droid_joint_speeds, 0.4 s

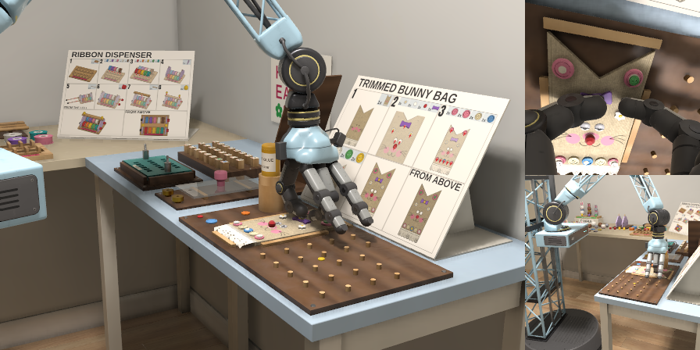R joints -14 44 -33 110 32 35 57, 672 -143 21, 0 -8 -100, -8 -99 8, 12, tips 0 -19 157, 30 124 157, 0 17 160, -30 123 159. Torso joints 477. Base. Camera -202 -1001 426, 64 72 -26, 75 -66 0

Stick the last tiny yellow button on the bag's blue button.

[-0.03, -0.03, -0.04, 0.00, -0.04, 0.04, 0.01, 0.91, 0.000, 0.000, 0.000, 0.000, 0.000, 0.000, 0.000, 0.000, 0.000, 0.000, 0.000, 0.000, 0.000, 0.000, 0.000, 0.000]
